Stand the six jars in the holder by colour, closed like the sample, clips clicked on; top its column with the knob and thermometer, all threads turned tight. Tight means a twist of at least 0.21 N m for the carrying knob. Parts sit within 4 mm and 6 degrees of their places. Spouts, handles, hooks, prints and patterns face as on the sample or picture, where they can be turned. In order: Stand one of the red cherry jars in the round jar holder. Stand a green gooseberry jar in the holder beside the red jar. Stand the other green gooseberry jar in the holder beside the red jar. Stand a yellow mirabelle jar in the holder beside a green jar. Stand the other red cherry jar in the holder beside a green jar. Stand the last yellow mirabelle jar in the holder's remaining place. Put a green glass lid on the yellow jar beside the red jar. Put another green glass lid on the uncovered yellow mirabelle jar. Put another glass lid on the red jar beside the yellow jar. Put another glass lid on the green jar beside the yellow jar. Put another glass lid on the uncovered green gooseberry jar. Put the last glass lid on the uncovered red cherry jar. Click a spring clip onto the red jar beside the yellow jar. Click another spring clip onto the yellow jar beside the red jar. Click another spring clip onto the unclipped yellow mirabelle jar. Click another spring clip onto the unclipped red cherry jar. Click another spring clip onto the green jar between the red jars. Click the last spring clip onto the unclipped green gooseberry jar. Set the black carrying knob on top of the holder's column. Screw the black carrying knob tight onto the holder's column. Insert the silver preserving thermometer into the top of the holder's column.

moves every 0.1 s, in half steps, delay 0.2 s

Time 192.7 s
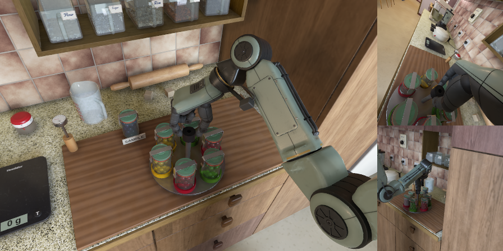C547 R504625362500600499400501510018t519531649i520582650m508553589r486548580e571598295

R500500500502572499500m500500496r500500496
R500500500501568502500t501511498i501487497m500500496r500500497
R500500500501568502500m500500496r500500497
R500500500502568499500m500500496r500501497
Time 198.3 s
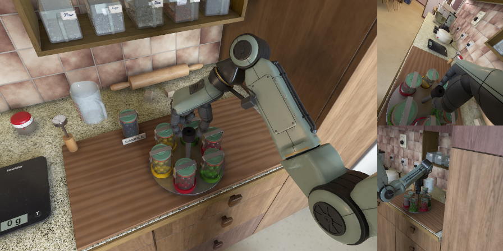C547 R504626361501600499400501504018t519530649i520582650m508552589r487549580e571598297

R500506500500572500500m500500496r500500497
R502506499500568500500t505535487i504465486m500500496r500500497
R498506497502566499500t508535487m500500496r500500497
R499508498502566499500m500500496r500501497
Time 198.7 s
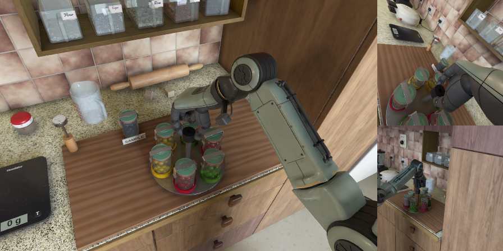C547 R504626362500600499418500557013t515534648i529579650m508552584r487549575e575601284

R503508500500562500500m500500496r500501497
R501506502499552498500
R500506500500542497500i506465486m500501497r500501497
R500508500500538497500
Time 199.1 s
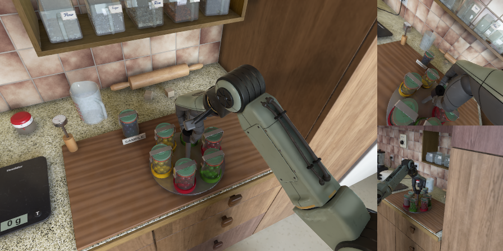C547 R504626362499600500453500588013t520534648i520580650m508552579r487550571e577602279

R500508500499536498500
R496508501499536498500i497465485m500501499r500501498
R496506501499536498500t510534487i495465485
R497506500499536498500t514535487
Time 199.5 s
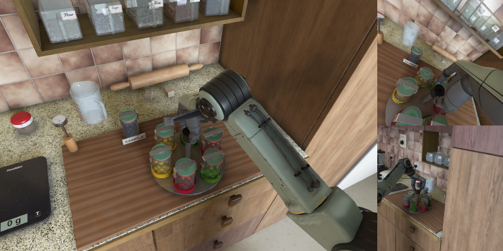C547 R504626362499600500480500598012t515534648i532578650m508553577r487551568e574602279

R500506500499536498500
R500506500499536498500i502466486
R500508500499536498500
R497508500499536498500
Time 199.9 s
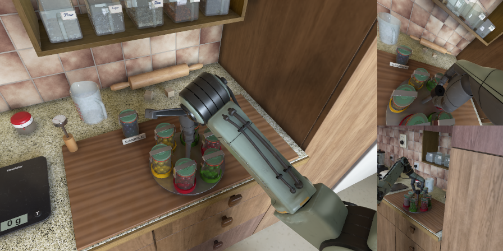C547 R504626362499600500507500600015t519533648i524579650m508554576r486552567e570601281

R496508501499536498500t510536486i499465485
R496508501499538498500
R498508501499538498500
R500506500496538498500t513536486i502466486
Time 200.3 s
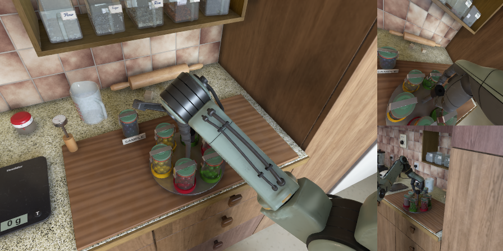C547 R504626361499600501534499594014t517533648i525579650m508554576r486552567e565600284

R500506500496532498500
R498506501499518498500t514536486i501465485
Ri495464484
Rt514536486i499465485
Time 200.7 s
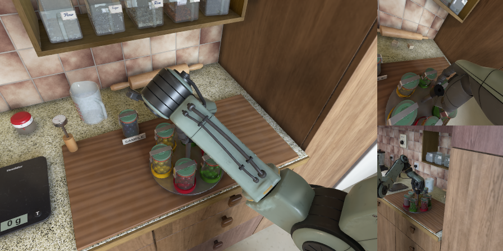C547 R505626361499600500556500583014t519533648i532578650m508554576r486552567e558598288

R500500500500500500500t520537486i504467487
hold
hold
hold
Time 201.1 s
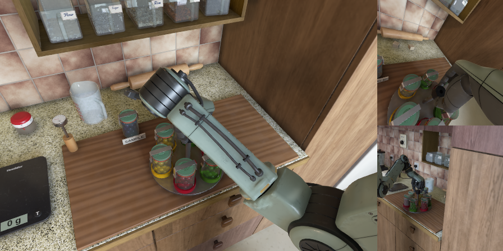C547 R503626362499600501555500584015t514533648i522579650m508554576r486552567e558597288

hold
R498500501t515529491i502473490
Rt506510498i500491498
R498498501t500499500i500501500
R498496501
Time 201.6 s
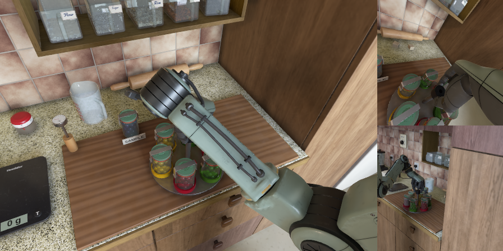C547 R503626362499600501555500584015t515532648i524579650m508554576r486552567e558597288

R498484501t501500500
R494472499t502500500i500501500
R466468505500492503500t502498500i500502500
R434474508502482506500t502494500i498507500m500499504r500499504
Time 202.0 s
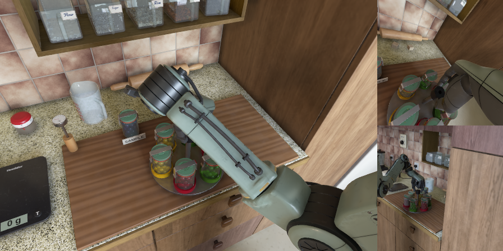C547 R503624362499600501556500583019t514530648i524581650m508554576r486552567e557597288

R411488510500476507500t503491500i498509500m500499508r500498506
R399496514501474509500t503490500i498511499m500498509r500499507
R396500513501472509500i498507499m500500507r500499507
R398502512503470510500i498503500m500500505r500499506
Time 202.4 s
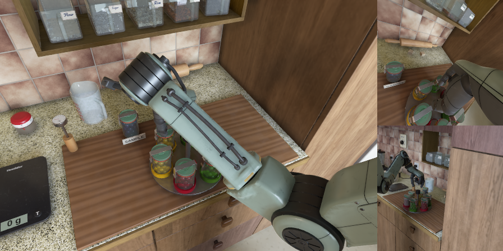C547 R488620364495600501544502590029t517523648i522590650m508552582r487550572e550594291

R398502512501470512500r500499504
R398502512501472512500m500500502
R396502513501472512500r500500501
R396502513503470510500
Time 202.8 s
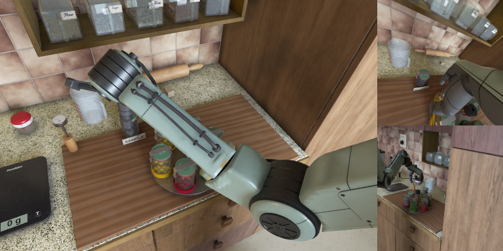C547 R465620367488599500523503597037t519518648i520594650m508552589r487549579e541589295

R397502515503470510500
R397502515501472512500
R396502513501472512500
R398502512502472513500
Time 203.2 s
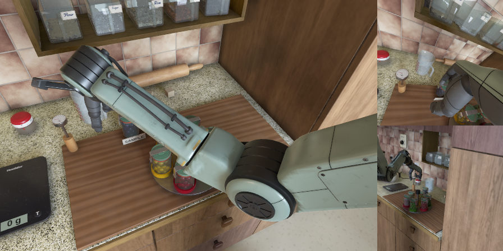C547 R442620370482598497501503600037t519518648i520594650m508552589r487549579e531582299

R403502513503472510500
R413502513503476510500
R435500510501482509500
R459500505502488506500
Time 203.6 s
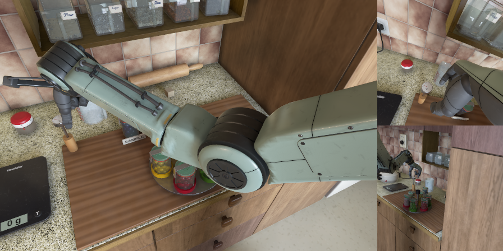C547 R420621372477597494481502598037t519518648i520594650m508552589r487549579e520572305

R480500502
hold
hold
hold
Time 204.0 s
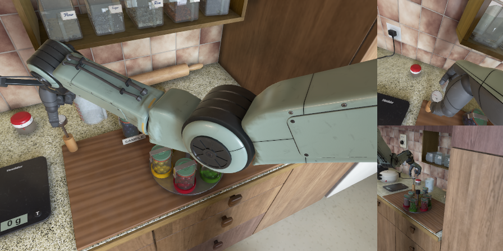C547 R411621373474596492473500596037t519518648i520594650m508552589r487549579e514564308

R504516499t501502501i500498500
R506532498498498501500t501505501i500495500
R506532498t500508500i500492500
R502522499t500510500i500490500
